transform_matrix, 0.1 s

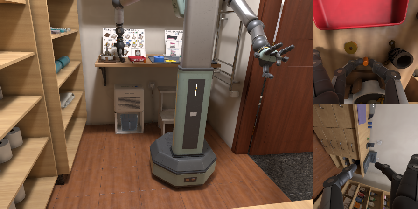R -694 -149 1045, -92 25 -30, -32 -6 95, 44, tips 0 -31 145, 23 102 129, 0 30 147, -23 102 129. L 508 514 885, 0 -1 -100, -100 0 0, 11, tips 0 15 145, 23 -103 129, 0 -14 147, -23 -102 129. Base. Camera -1508 470 1220, 92 -14 -37, -14 -99 4
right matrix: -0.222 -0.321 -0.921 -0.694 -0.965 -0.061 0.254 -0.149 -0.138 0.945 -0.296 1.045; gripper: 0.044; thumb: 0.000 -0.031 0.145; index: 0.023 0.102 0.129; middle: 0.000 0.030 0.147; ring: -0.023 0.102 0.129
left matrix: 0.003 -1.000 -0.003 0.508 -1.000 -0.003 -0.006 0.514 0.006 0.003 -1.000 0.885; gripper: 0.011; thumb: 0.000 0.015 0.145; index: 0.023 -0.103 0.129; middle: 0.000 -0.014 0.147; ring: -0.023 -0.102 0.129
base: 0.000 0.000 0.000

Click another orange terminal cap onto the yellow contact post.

right matrix: -0.222 -0.320 -0.921 -0.694 -0.965 -0.063 0.255 -0.149 -0.139 0.945 -0.295 1.045; thumb: 0.000 -0.032 0.145; index: 0.023 0.102 0.130; middle: 0.000 0.030 0.146; ring: -0.023 0.102 0.130
left matrix: 0.003 -1.000 -0.003 0.508 -1.000 -0.003 -0.005 0.514 0.005 0.003 -1.000 0.885; gripper: 0.000; thumb: 0.000 0.009 0.142; index: 0.023 -0.097 0.134; middle: 0.000 -0.003 0.142; ring: -0.023 -0.096 0.134
